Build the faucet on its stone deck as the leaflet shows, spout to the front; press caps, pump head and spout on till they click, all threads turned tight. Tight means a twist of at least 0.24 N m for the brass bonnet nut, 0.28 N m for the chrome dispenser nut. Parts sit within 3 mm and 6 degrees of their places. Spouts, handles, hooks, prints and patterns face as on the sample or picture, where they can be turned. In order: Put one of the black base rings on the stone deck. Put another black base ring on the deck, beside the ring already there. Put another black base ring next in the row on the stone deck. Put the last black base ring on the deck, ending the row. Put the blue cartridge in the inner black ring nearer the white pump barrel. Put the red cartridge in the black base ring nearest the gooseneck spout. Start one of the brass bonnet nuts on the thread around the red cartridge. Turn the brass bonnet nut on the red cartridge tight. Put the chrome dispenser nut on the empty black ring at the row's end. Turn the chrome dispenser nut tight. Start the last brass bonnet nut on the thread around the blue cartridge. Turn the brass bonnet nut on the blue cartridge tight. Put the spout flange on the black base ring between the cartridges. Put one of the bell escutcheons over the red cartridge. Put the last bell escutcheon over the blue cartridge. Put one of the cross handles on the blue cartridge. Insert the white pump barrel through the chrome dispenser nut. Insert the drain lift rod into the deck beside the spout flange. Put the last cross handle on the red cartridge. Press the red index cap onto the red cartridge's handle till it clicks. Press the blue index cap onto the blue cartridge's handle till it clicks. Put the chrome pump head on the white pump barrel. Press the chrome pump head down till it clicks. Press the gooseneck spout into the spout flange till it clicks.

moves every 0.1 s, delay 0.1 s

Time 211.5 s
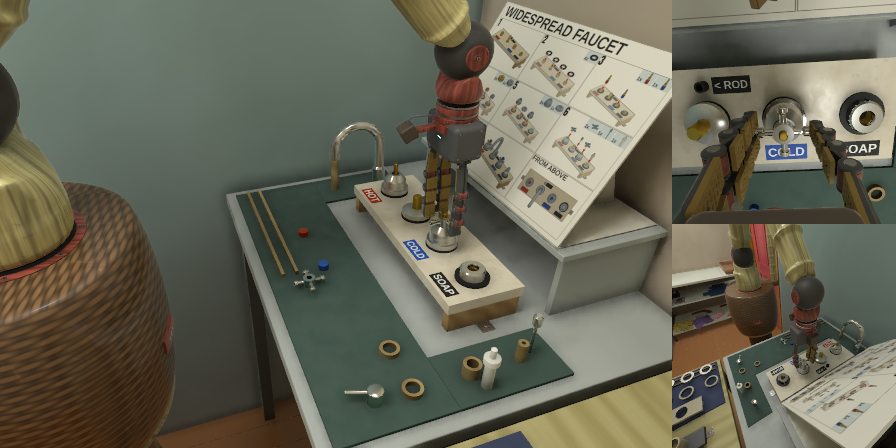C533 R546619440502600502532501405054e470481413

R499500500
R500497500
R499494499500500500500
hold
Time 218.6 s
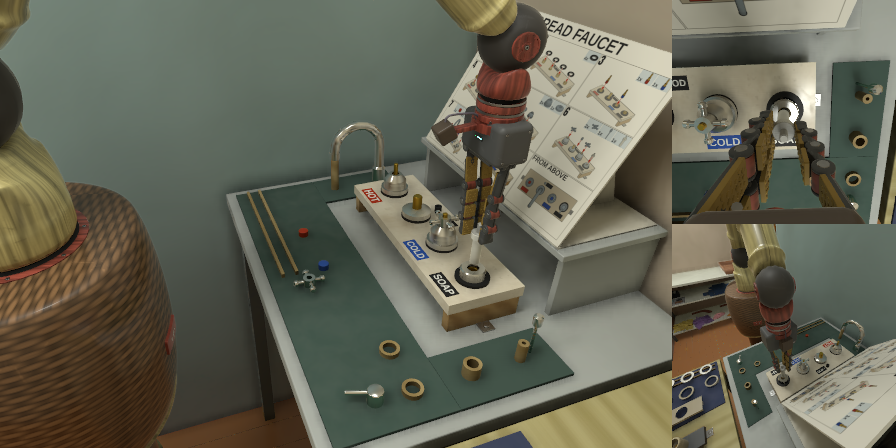C533 R554609416501600500533500406021e470477401

hold
R499498498
hold
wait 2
R499502498500500501500
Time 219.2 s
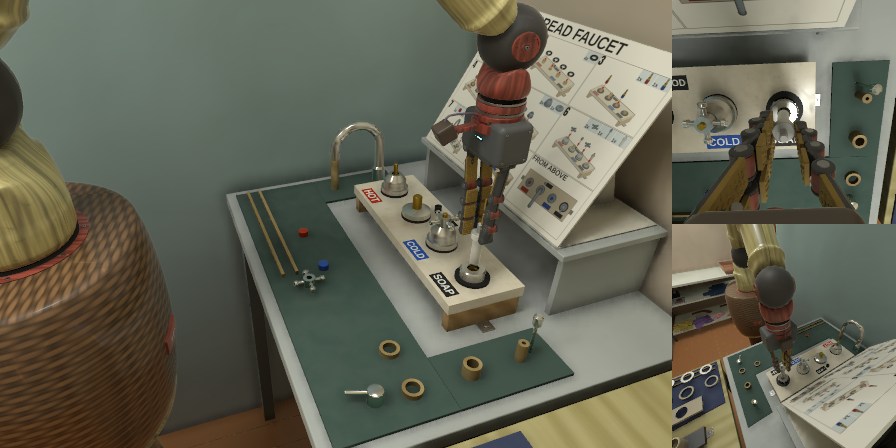C533 R554609416501600500533500406021e470477401

R499506498499500502500
R499509498
R499509499
R499510499
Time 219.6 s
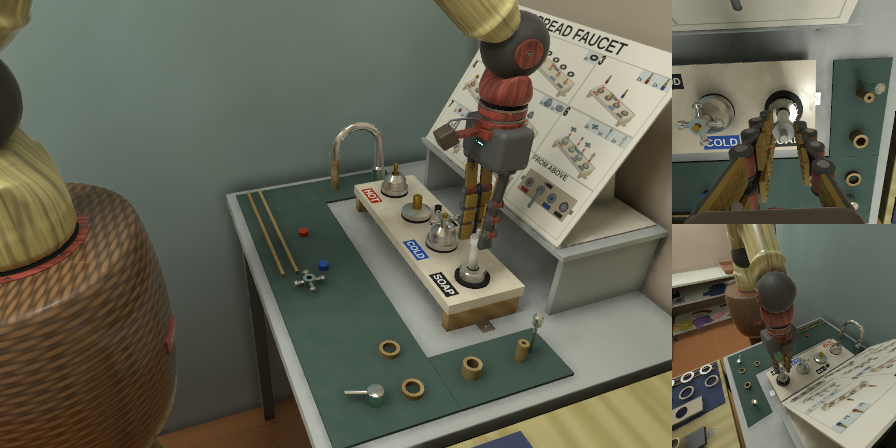C533 R554613416499600499533500406021e472479402

R499512499
R499513499
R499513499
R499512499
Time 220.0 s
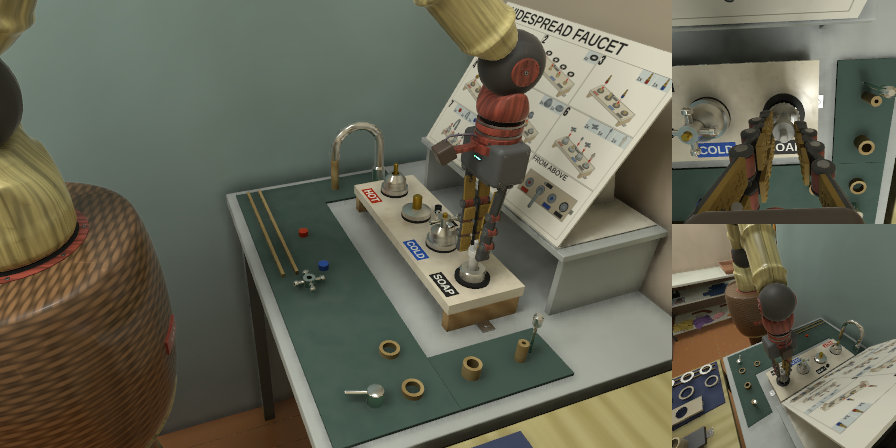C533 R554619416499600499533500406021e475483402

R499510499
R498507499
R498505499
hold
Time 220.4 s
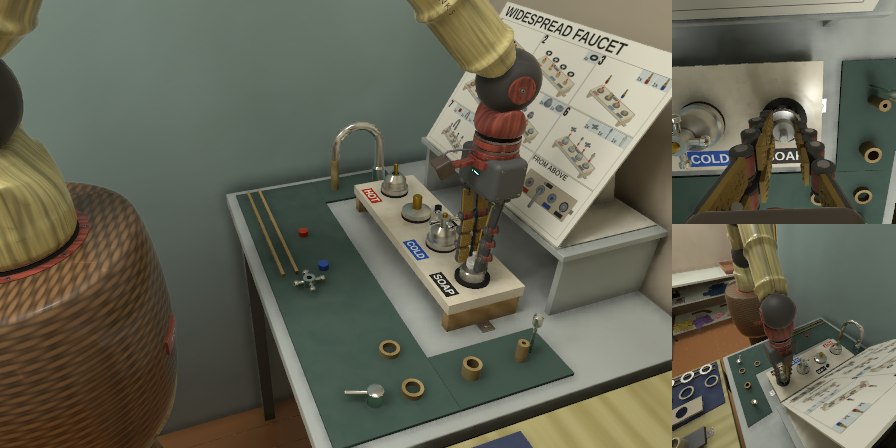C533 R554623416499600499533499406021e476485402

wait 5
R498498498
hold
hold
R498498499500500500512
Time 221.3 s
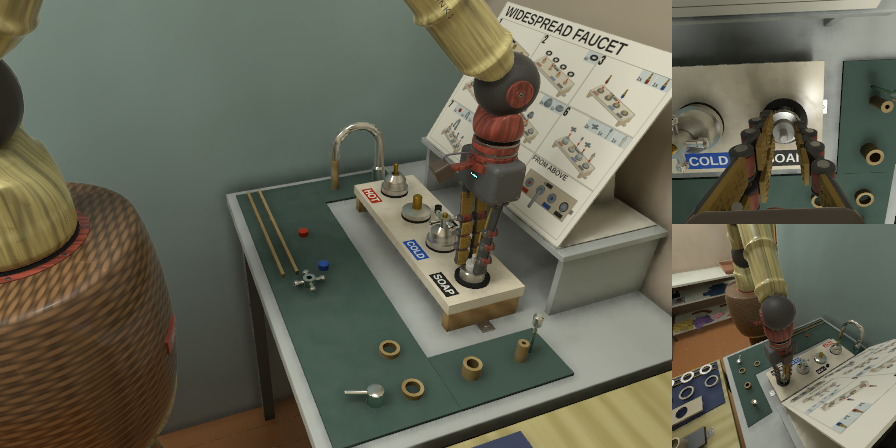C533 R554624416500600499534500406021e476485402

hold
hold
hold
hold
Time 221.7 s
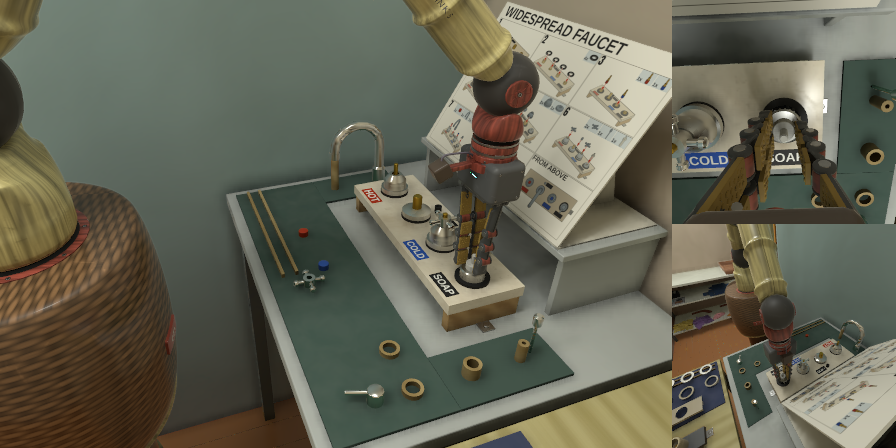C533 R554624416500600499534499406029e476485402

hold
hold
hold
R499489499
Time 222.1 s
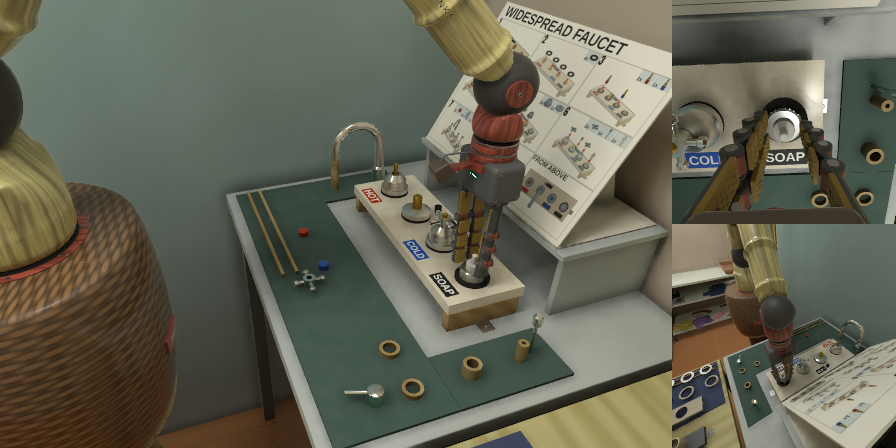C533 R554624416500600499534499406033e476485402

R499479498500500500495
R502471495
R505472490
R513481479
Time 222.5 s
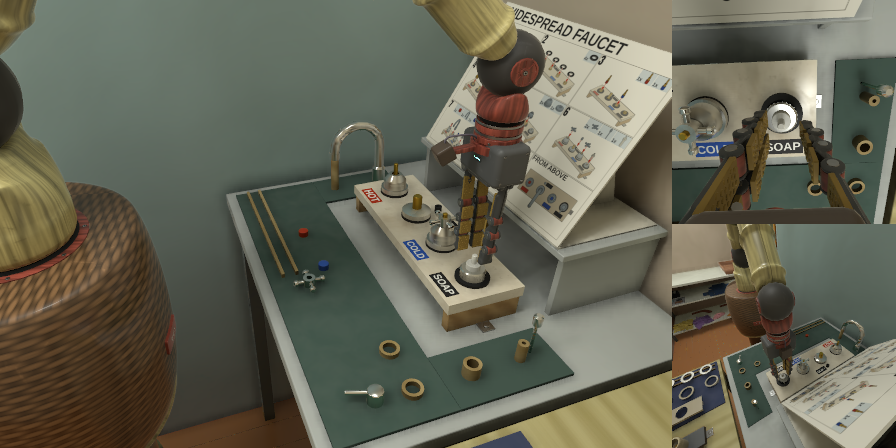C533 R555614414500600499534499406030e473480401

R520494468
R524505460
R526510458501500500500
R525510460501500499500
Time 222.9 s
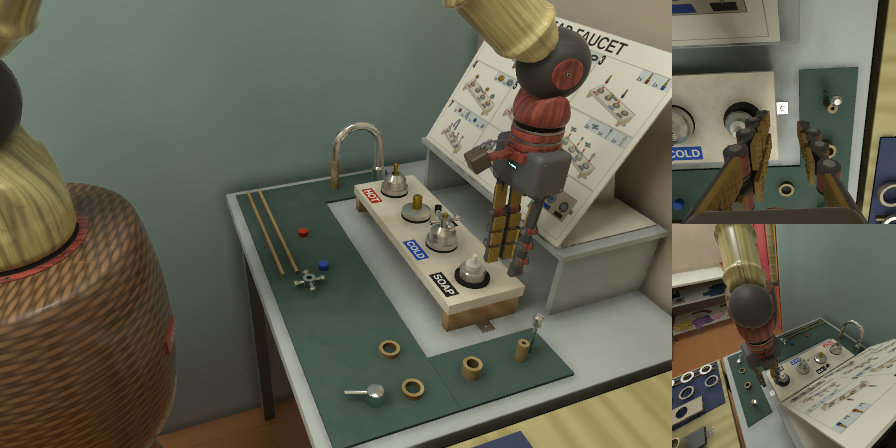C533 R564614401499600500534500406028e477483395

R521510465
R513511476
R505512488
R501507497
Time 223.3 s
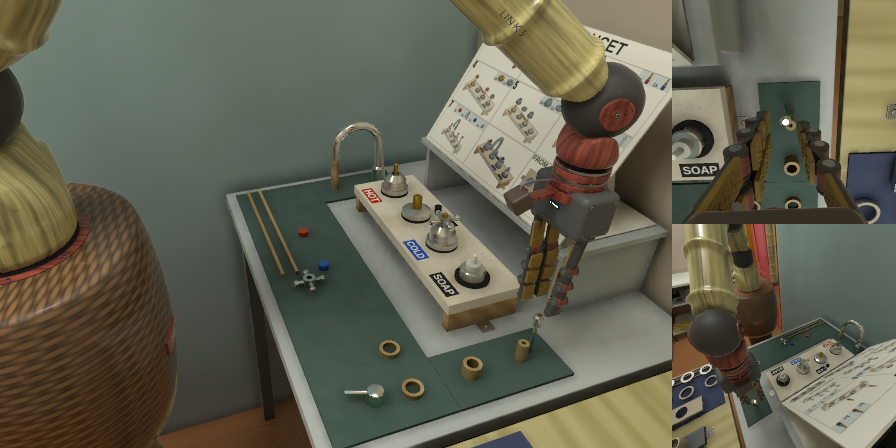C533 R572621388499600501534501406028e484492387

hold
hold
hold
hold
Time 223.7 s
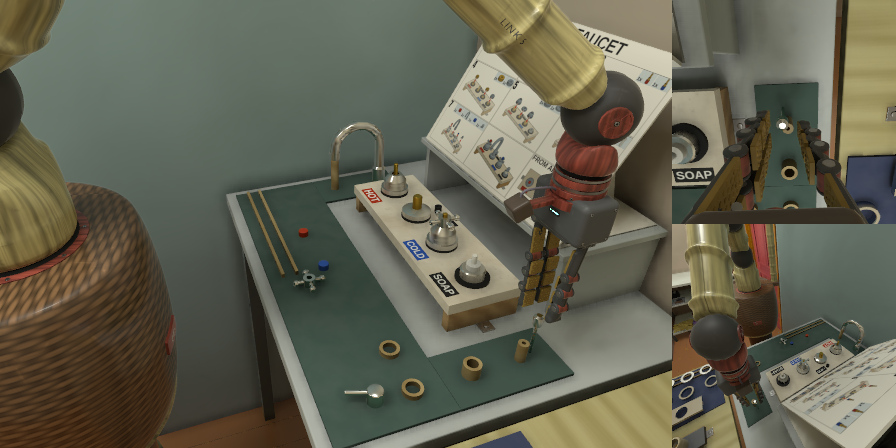C533 R572621388500600500533500406028e484492387

hold
R499499500
R499499501
hold
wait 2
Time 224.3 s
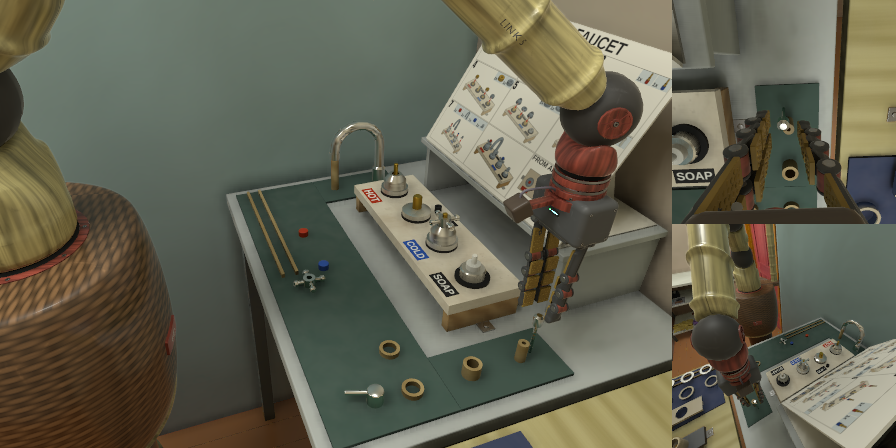C533 R572621388500600500533500406028e485493387

R499505499
R498511499
R498514500
R499510500500500499482
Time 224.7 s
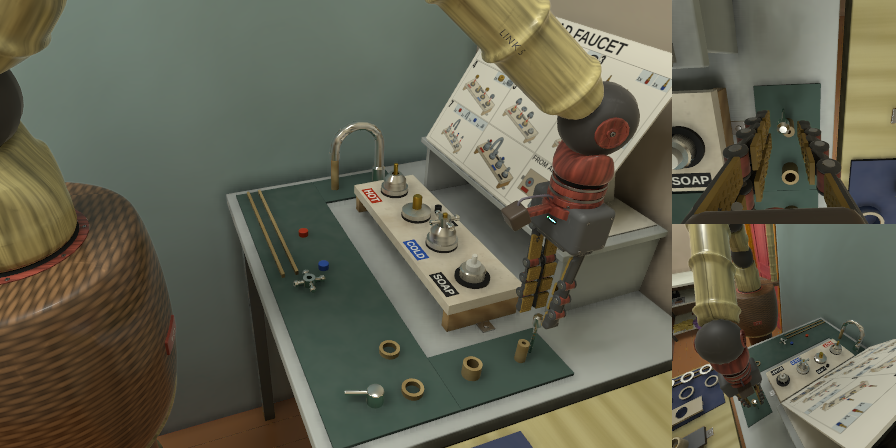C533 R572625388500600500533500406028e485494387

R499505500
hold
hold
hold
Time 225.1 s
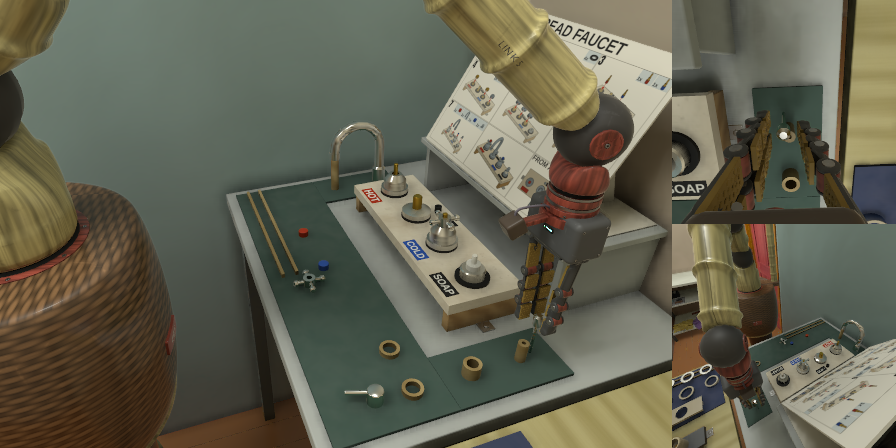C533 R572628388501600500533500406023e486496387

R499499499
hold
R499499499500500500496
hold
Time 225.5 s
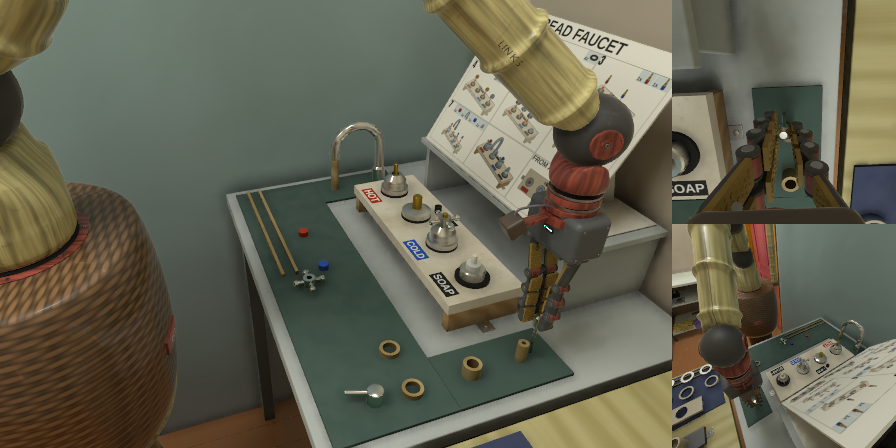C533 R572628388501600500533500406013e486496387

hold
R499490500
R499480500
R499468502
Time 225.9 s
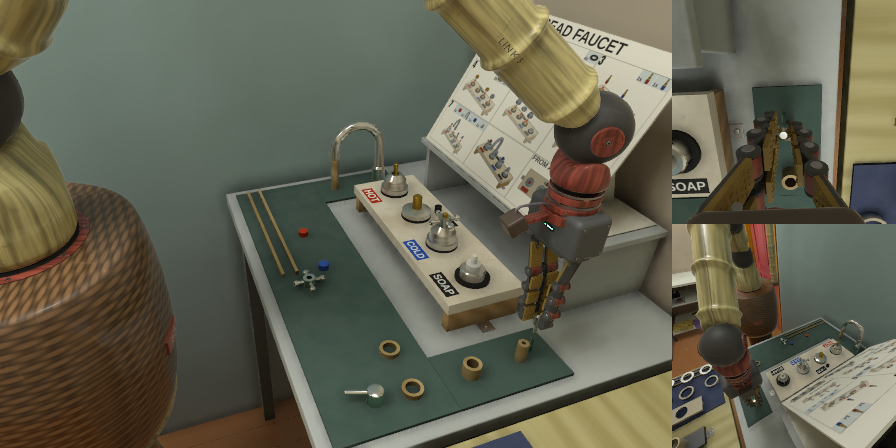C533 R572625388501600500533500406012e486495387

R496463506
R493466518
R489475531
R487481541
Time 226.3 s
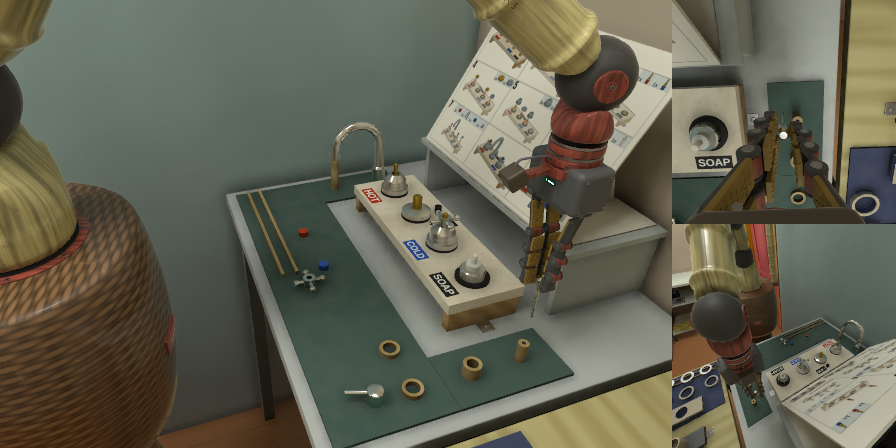C533 R570612393501600500534500406012e481487389

R486482546
R485482547
R485481546
R485481545
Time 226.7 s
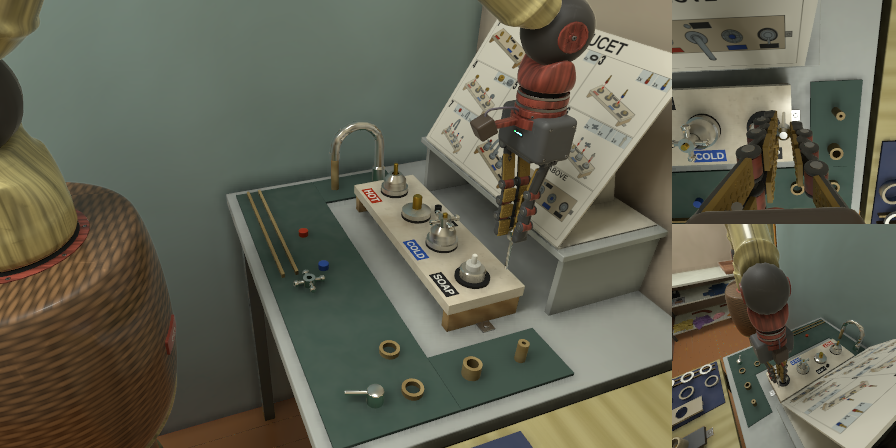C533 R564604416501600499533499406012e474479401

R485481545
R485482545
R485483545
R485489546500501501500
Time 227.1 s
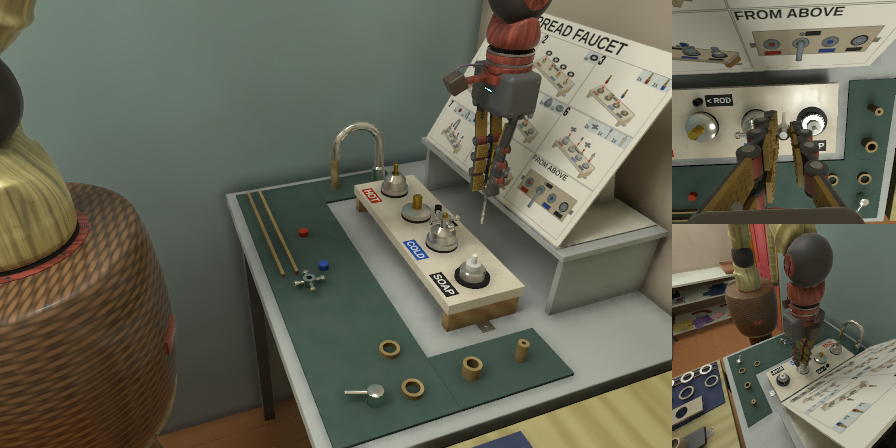C533 R558597434501600500533499406012e470476408

R485497547
R486509546
R486517543
R487520539
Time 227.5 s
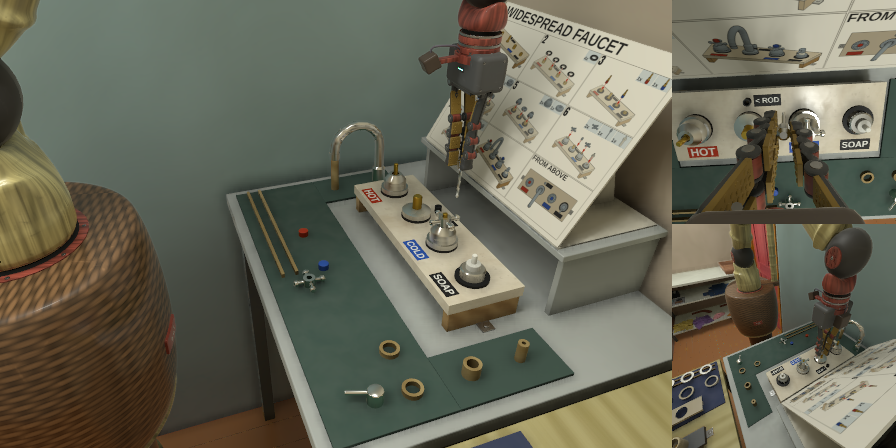C533 R553599454500600499533499405012e468477418

R488518534
R491517521
R495514509
R498508501
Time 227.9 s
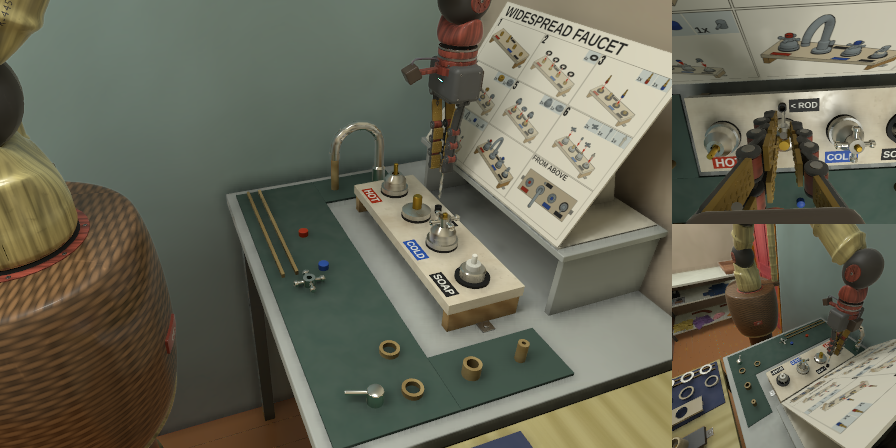C533 R549608467500600499533499405012e469483426

hold
hold
hold
hold
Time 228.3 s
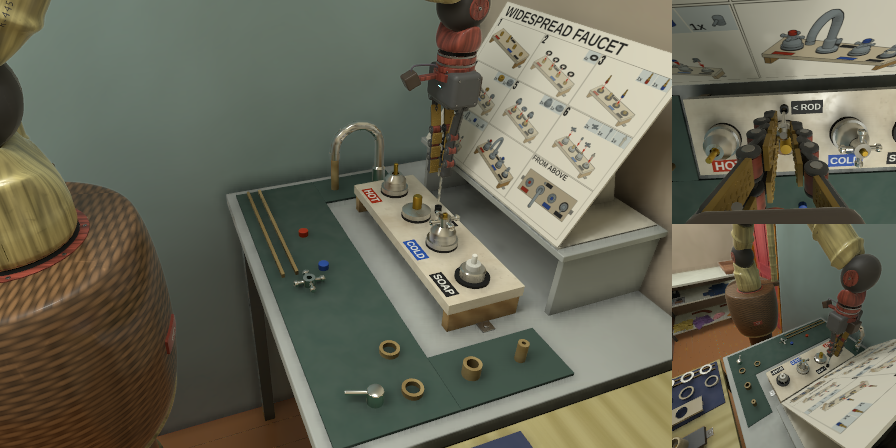C533 R549609467500600500533500405012e469483426

hold
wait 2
R499497498
hold
hold
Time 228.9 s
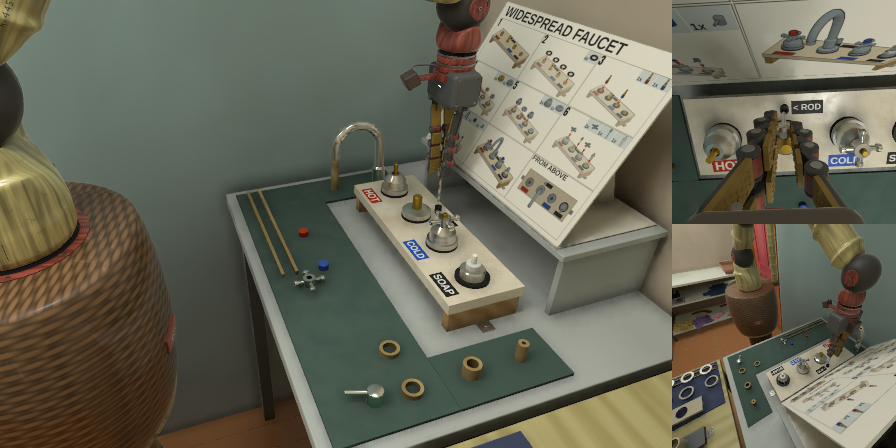C533 R549609467500600500533500405012e469483426

hold
R500502499
R500506499
R499507499
R499507499
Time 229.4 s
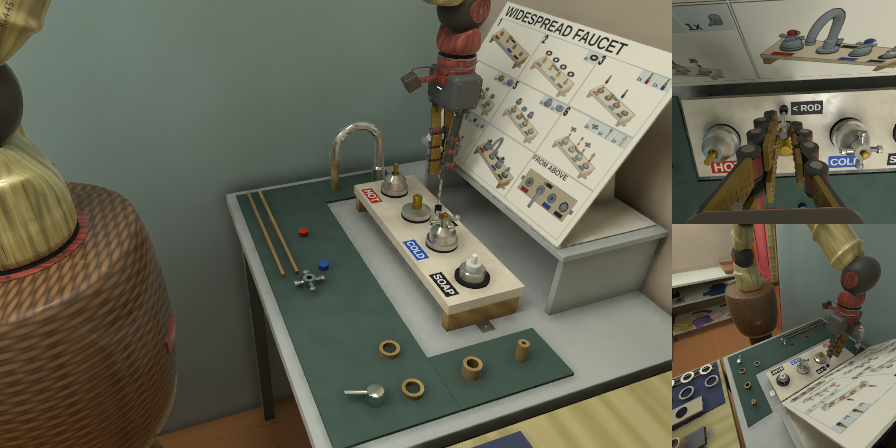C533 R549611467500600500533500405012e470485427

R499509499
R499512499
R499513499
R499512499
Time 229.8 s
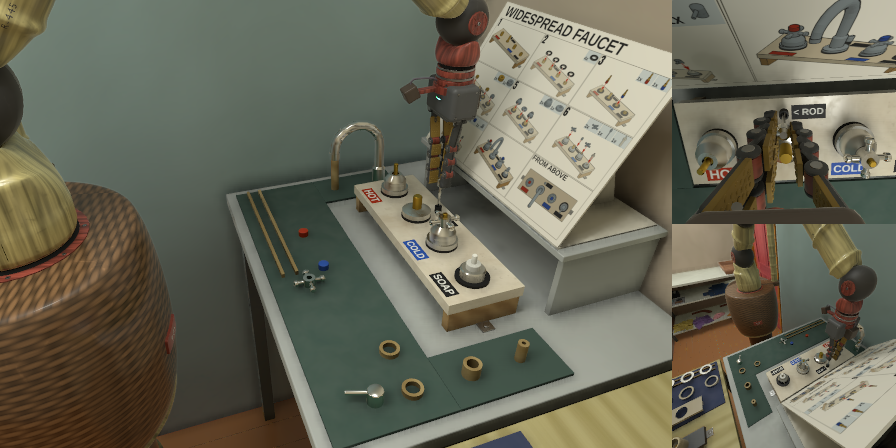C533 R549615467500600500533500405012e471487427

R499512499
R499512498
R499512498
R499509499
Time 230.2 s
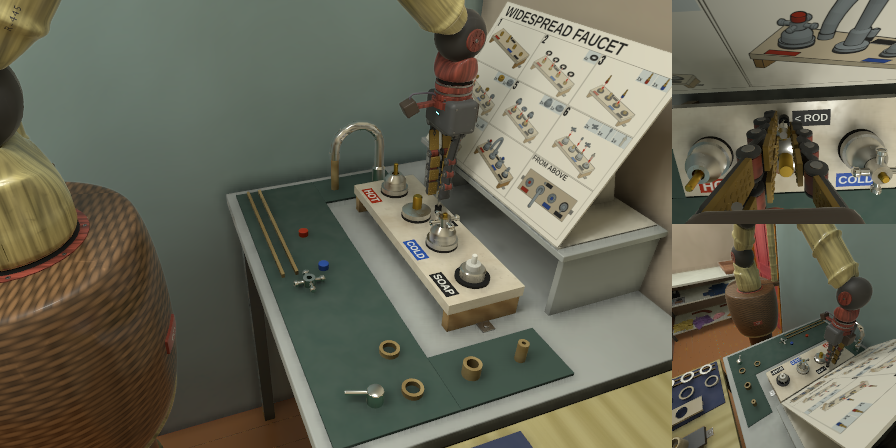C533 R549622467500600500533500405012e473491428

R498506499
R498504499
hold
R499499499
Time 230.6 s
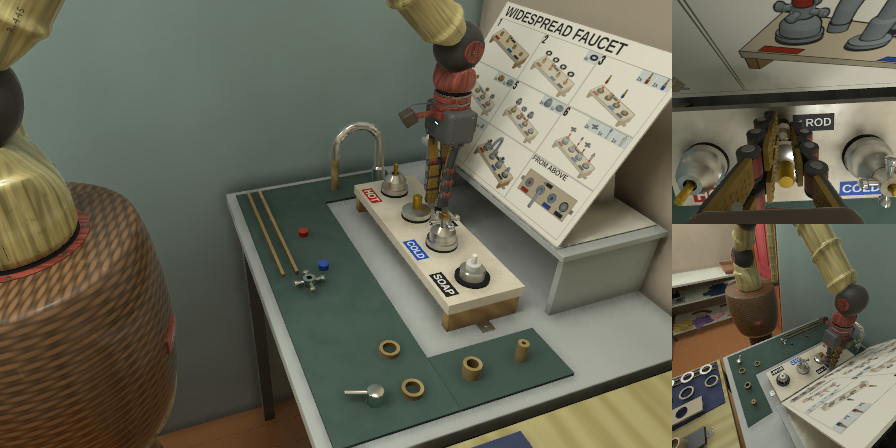C533 R549626467500600500533500405012e474492429

hold
hold
R499499499500500500512
hold
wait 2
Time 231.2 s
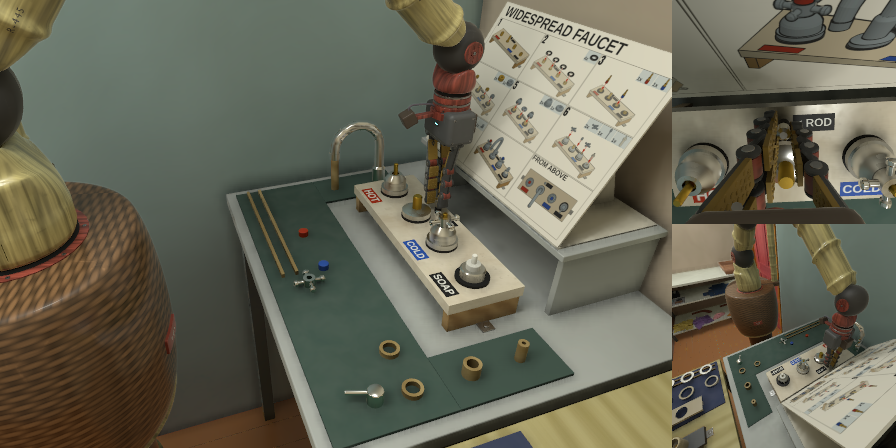C533 R549626467500600500533500405013e474492429

hold
hold
hold
hold
R499488499
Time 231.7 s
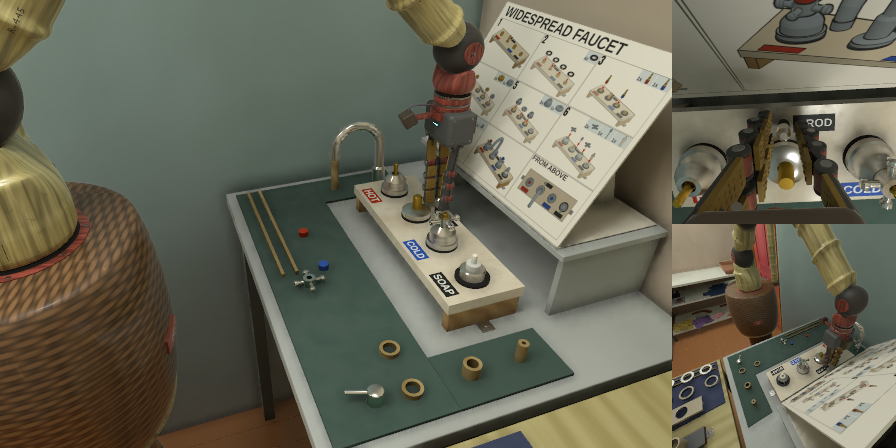C533 R549626467500600500533500405024e474492429

R498477498501499500540
R490469493501495499540
R480470486500491500540
R473477482500486500540
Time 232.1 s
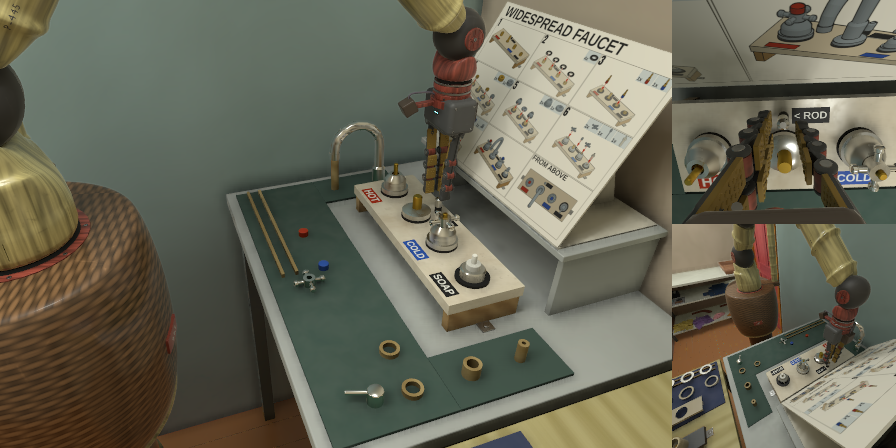C533 R546617465500600500537500407028e468483426

R471487481500483500540
R471498480500481501500
R473503482500481501500
R474507483500481500500
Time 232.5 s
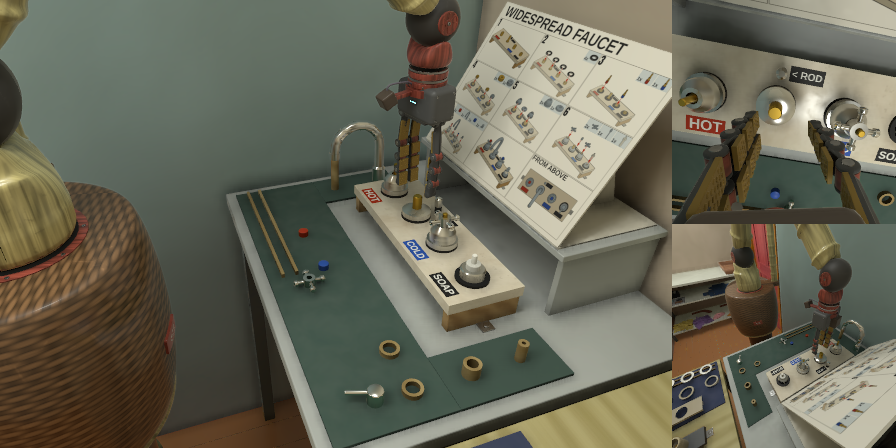C533 R534613458500600501560500420061e461475421

R476508484500481500500
R476508484500481500500
R477508485500481500500
R477508485500481500500
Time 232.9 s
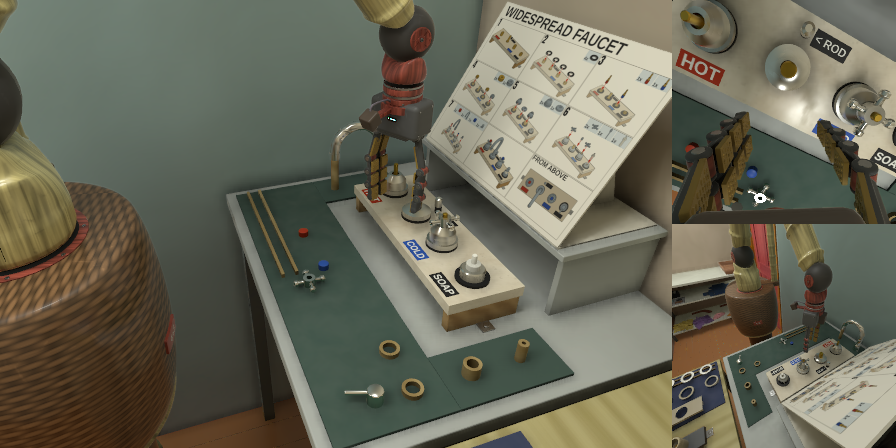C533 R525617452501600501578500437071e458473419

R478507485500481501500
R477508485500481501500
R478508485500481500500
R477508485500481500500
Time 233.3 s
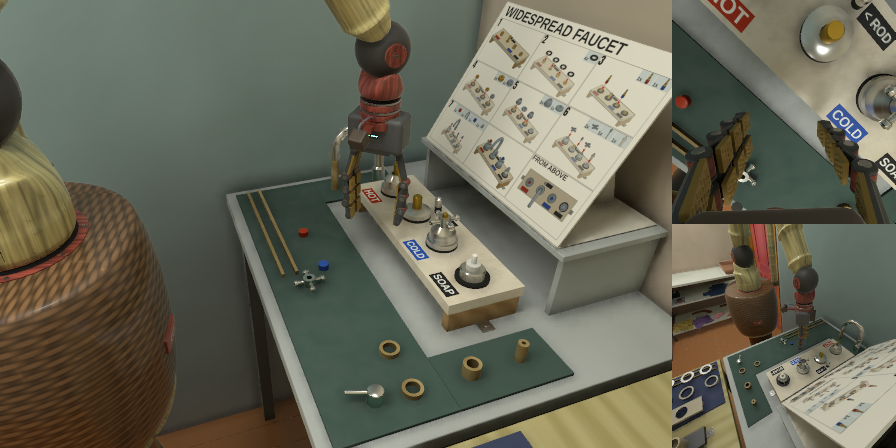C533 R514622445500600501594500466071e454471416

R477507485500481500500
R476508484500481500500
R475509483500481500500
R474510483500481500500
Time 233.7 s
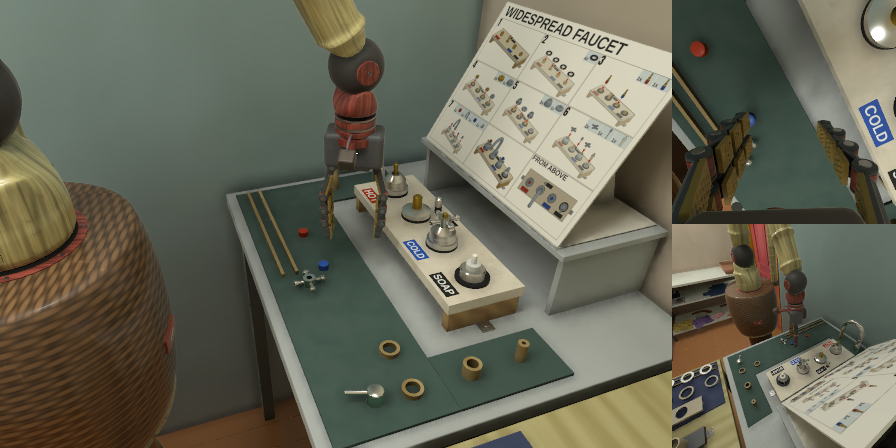C533 R506625440500600501600500491071e451470414

R472510482500481501500
R470511481500481501500
R470513480500483500500
R478514485500489500500
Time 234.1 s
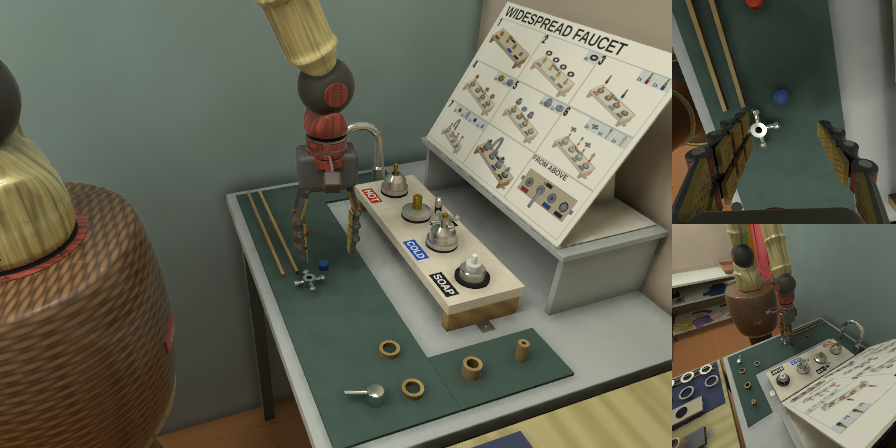C533 R492631431499600501597500523071e448469411

R488513492500495500500
R496509497
hold
hold
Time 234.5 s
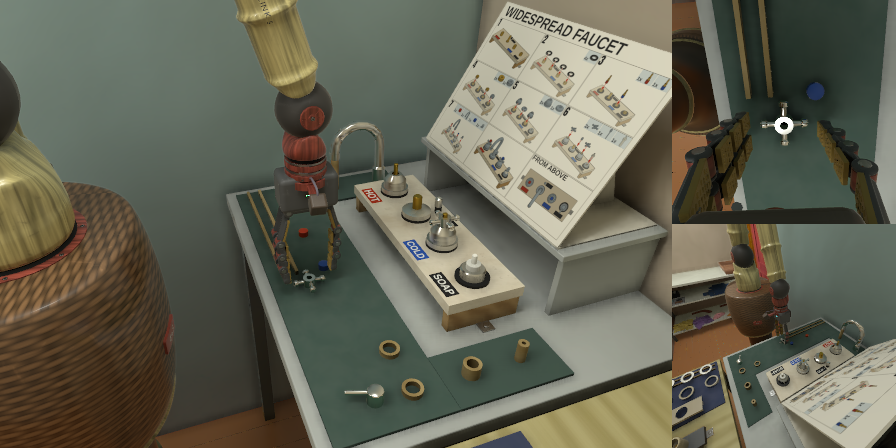C533 R488637429499600501595500530071e450471412

hold
R498504499
R499510499500500499500
R499511499
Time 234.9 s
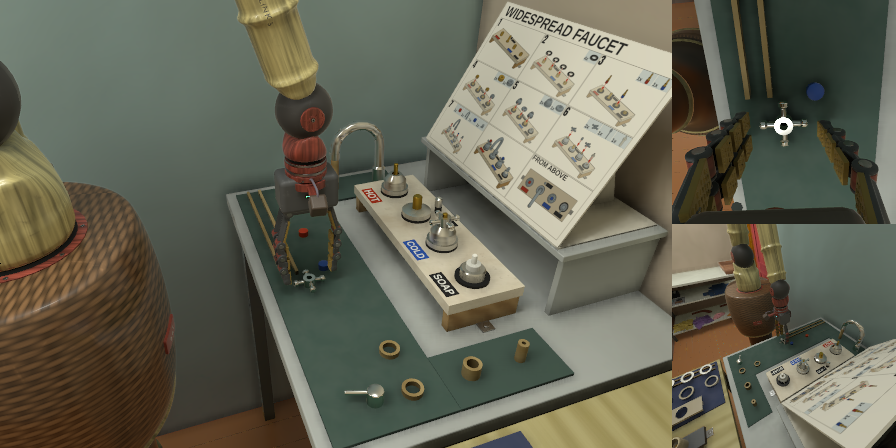C533 R488637429500600501595500530071e450472412

R499508499500500499474
R499505499
hold
R499499499
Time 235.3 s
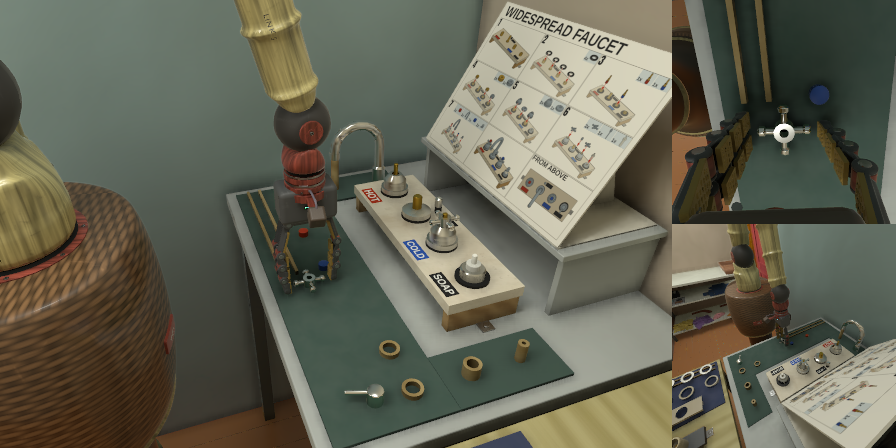C533 R488642429501600501595499530071e453475413

hold
hold
hold
hold
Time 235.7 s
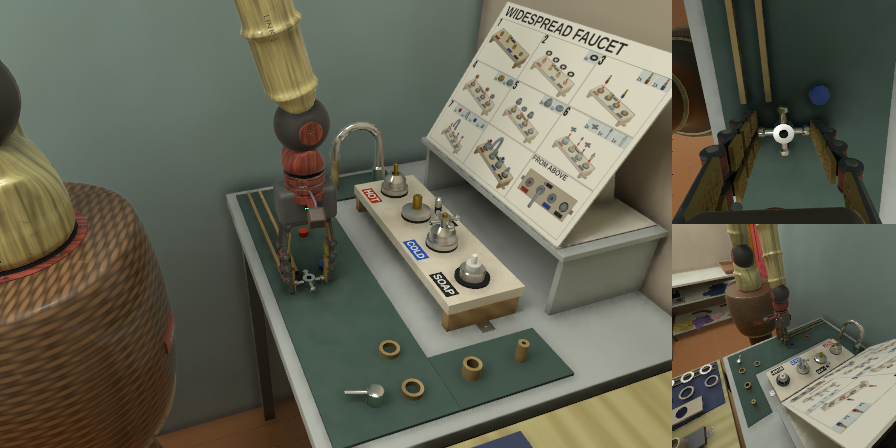C533 R488642429501600501595499530055e453475413

hold
R499488499
R501478501500501500500
R507471509500505500500
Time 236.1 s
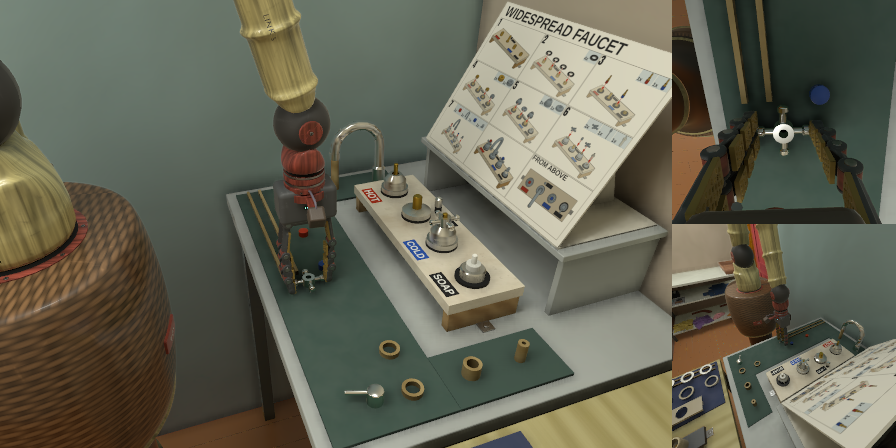C533 R488639429501600501595499530054e450472412

R512471518500510500500
R518476525500514500500
R519482527500518501500
R518485526500519501500
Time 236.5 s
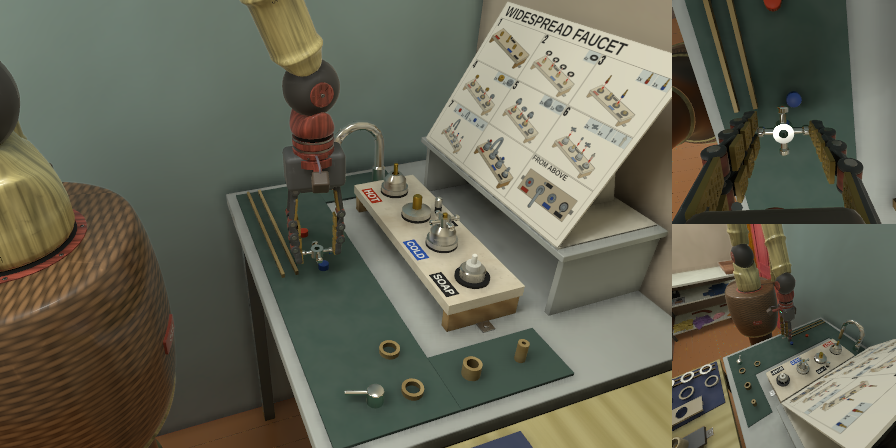C533 R494629437501600500599499514054e447468415

R518485524500519499500
R515486521500519499500
R515486520501519500500
R514487520501519500500
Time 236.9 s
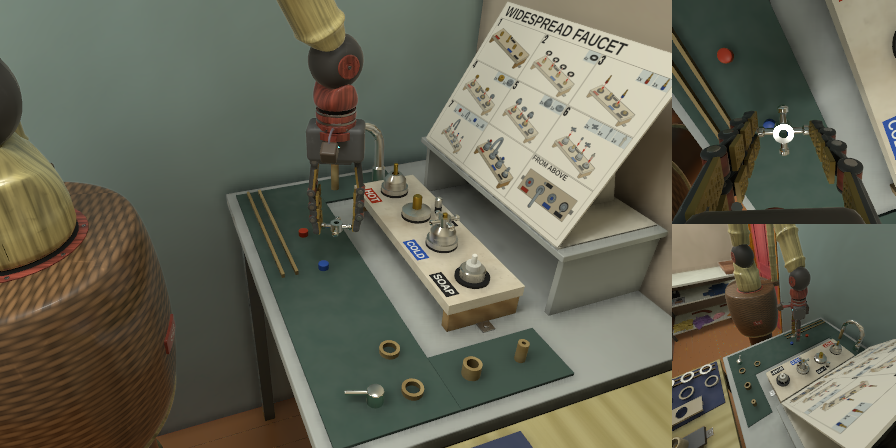C533 R501624447501600499599499488054e448468418

R515488521500519500500
R514488520500519499500
R514488520500519499500
R513487519501519500500
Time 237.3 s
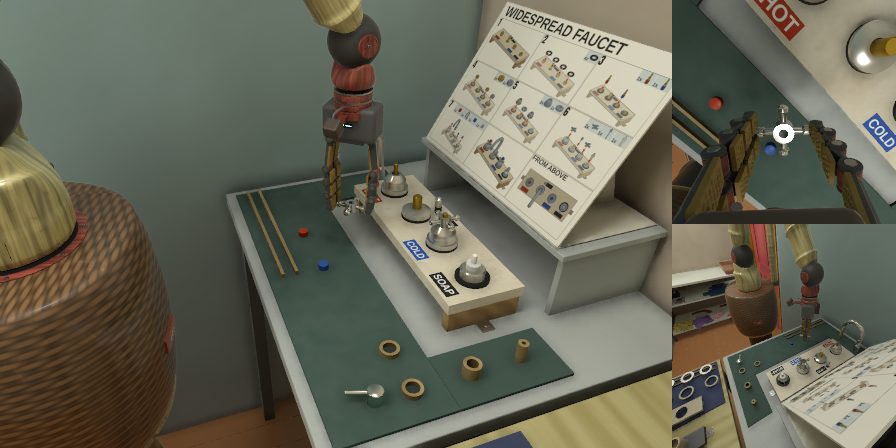C533 R508619457501600499590499457054e450469422

R514487519501519500500
R515487520500519500500
R514487521500519500500
R514487522500518499500
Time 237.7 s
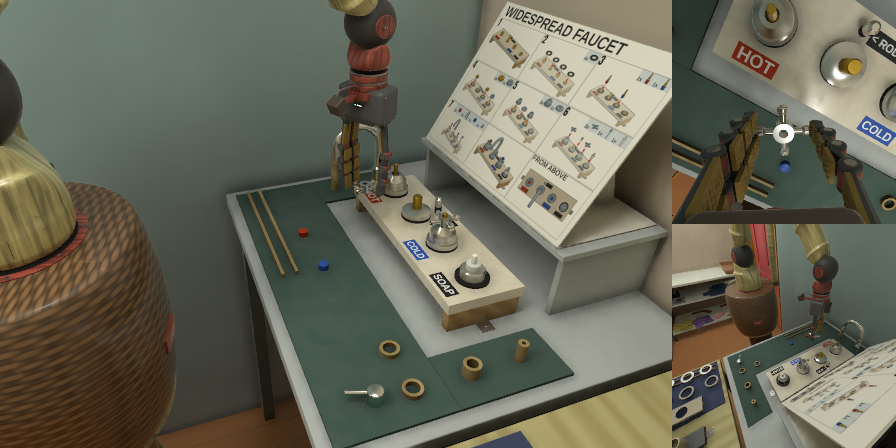C533 R514614466500600499574500432054e452471426

R515486522501518499500
R517486523501519500500
R518487524500519500500
R519491527500518500500
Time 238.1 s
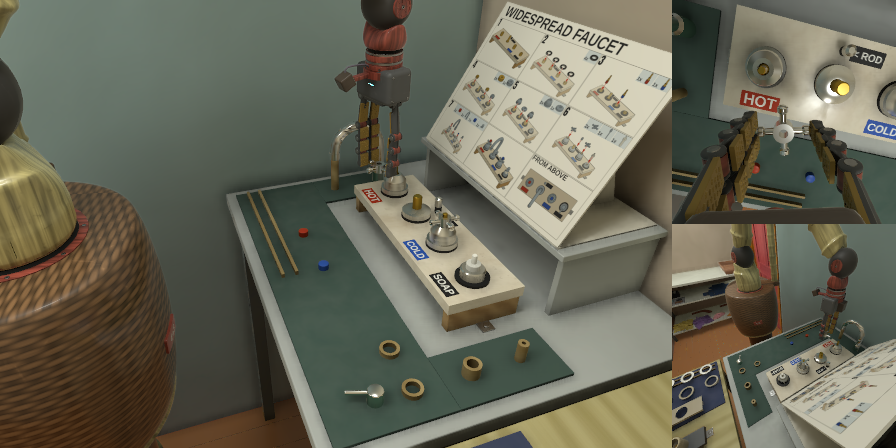C533 R522609476500600500552500414054e455474430

R519496528501516499500
R514504520501511499500
R507508510
R502505503
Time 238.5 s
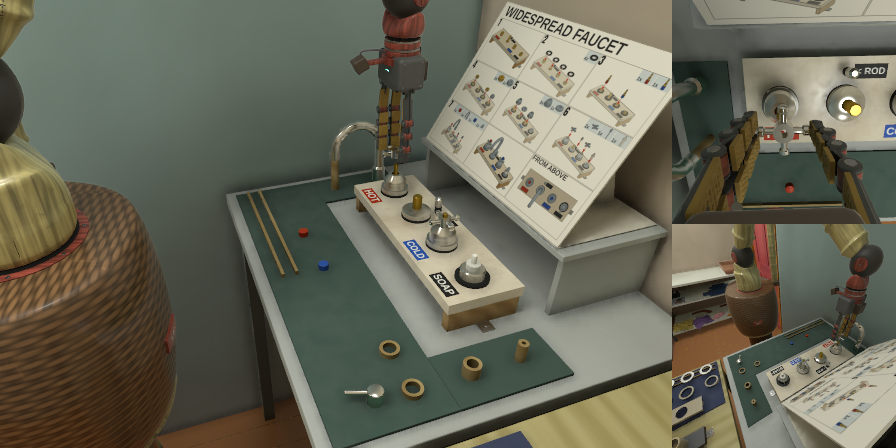C533 R529609487500600499534499406054e459480436

hold
R498498498500500500500
hold
hold
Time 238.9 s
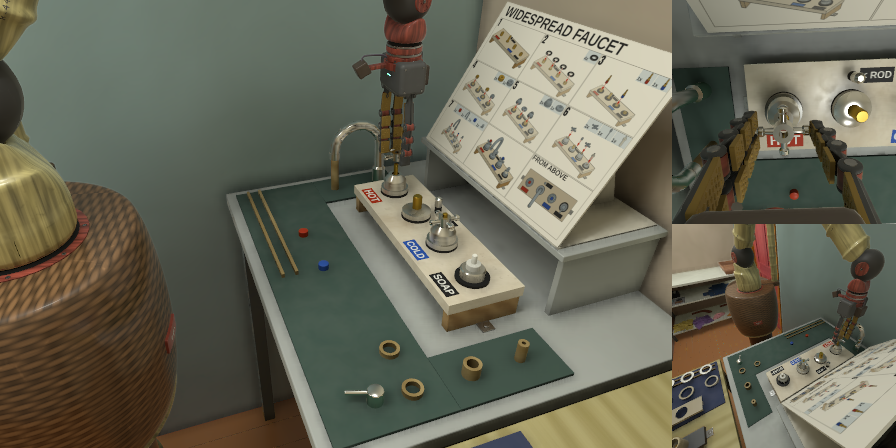C533 R529610487500600500534500406054e460480436

R499501499501500499500
R499504498
R498506498
R498506498
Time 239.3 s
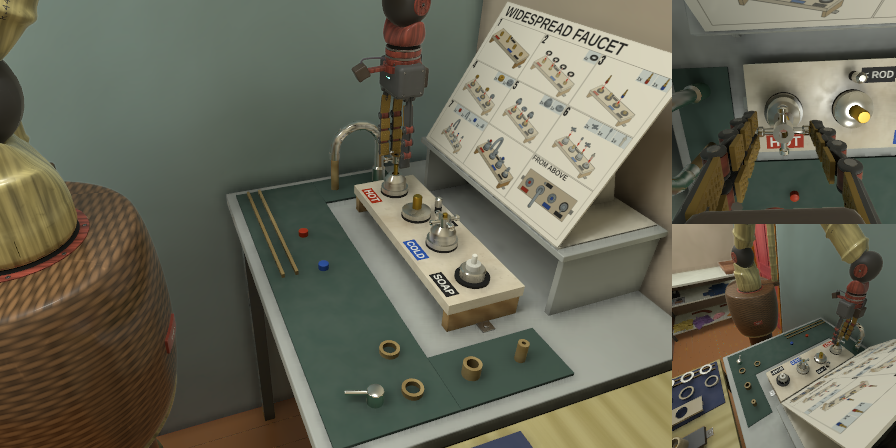C533 R529612487501600500533500406054e460481436

R498506499
R498507498
R498511498
R498514498
